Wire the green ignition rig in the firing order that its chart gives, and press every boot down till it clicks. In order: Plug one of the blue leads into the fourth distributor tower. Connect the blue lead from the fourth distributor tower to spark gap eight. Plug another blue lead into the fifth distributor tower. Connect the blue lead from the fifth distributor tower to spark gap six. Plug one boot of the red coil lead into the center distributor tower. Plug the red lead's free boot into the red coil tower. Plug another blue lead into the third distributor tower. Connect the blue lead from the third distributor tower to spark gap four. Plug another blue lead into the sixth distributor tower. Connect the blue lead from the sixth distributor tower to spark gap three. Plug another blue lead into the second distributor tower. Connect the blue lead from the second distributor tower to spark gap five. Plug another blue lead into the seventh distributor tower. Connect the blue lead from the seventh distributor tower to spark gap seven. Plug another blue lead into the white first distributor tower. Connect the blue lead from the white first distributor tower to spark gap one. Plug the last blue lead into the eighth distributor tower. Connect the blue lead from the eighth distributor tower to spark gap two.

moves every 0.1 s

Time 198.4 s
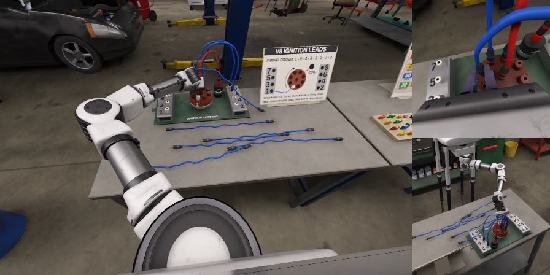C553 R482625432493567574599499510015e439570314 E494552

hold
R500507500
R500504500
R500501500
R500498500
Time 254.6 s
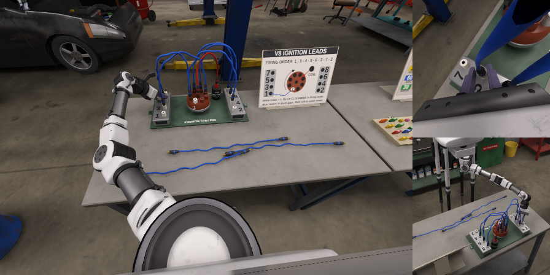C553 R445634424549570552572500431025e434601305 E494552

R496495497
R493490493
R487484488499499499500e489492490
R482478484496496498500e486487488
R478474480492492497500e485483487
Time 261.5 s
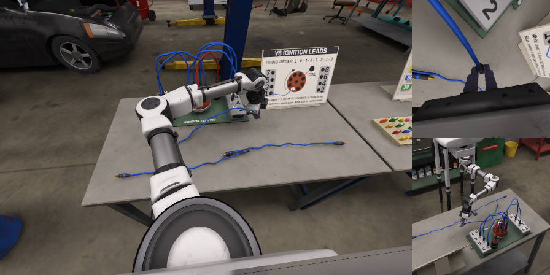C553 R563633383532593518542469585015e464581330 E494552

R451486526516518521500e488472494
R451485526516518520500e486474492
R451484525516518520500e485473490
R451483524516517520500e483474488
R450482523516517520500e482476486
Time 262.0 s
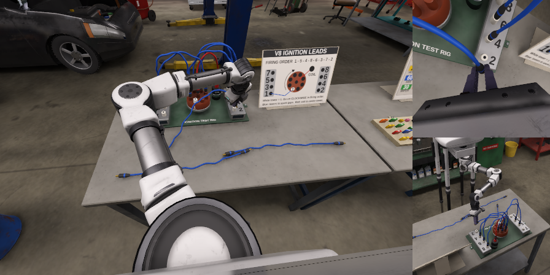C553 R534624398505591542580471552015e456567325 E494552

R449480524516518520500e479478483
R450480523515517519500e478480481
R451480523514515518500e478483480
R455486522513514516500e481488482
R462492522512513515500
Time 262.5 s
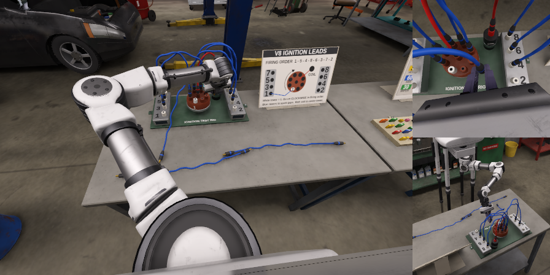C553 R508614410493576565598492520015e445557315 E494552

R472501521509510512500
R482507520507507508500
R491509516504504504500
R497507510
R500504504
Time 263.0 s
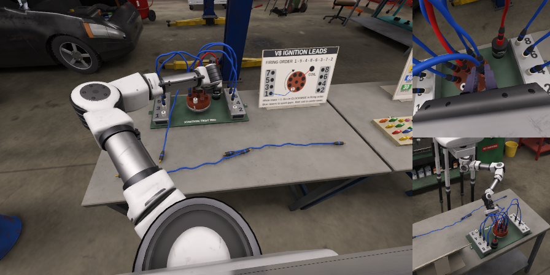C553 R502617418492569572599501511015e442560314 E494552

R500502501500500500500
hold
hold
hold
R500504499501500500500
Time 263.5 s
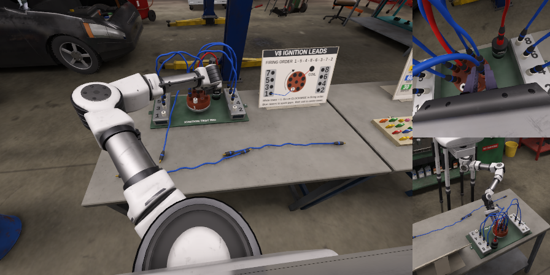C553 R502617419492569572599501511015e442561314 E494552

R500507498e500500500
R500509499
R500508500
R500510500
R500510500
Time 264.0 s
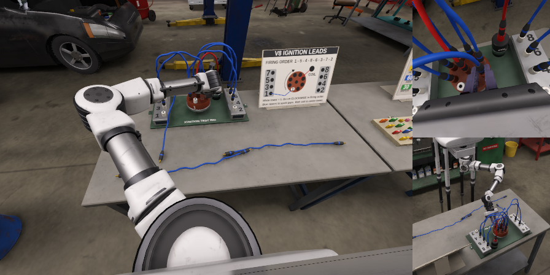C553 R502622418492568573599501511015e442562315 E494552

R500510500
R500513500
R500513500
R500514500499500500500
R500514500
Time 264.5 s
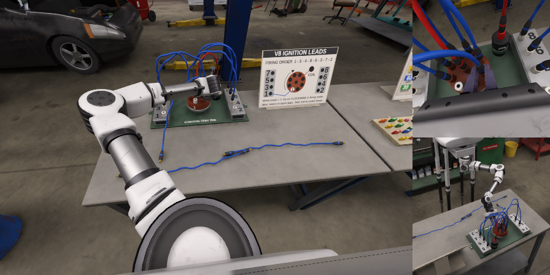C553 R502625419491567574599501511015e442565316 E494552

hold
R500507500
R500504500
R500501500e501495500
R500498500
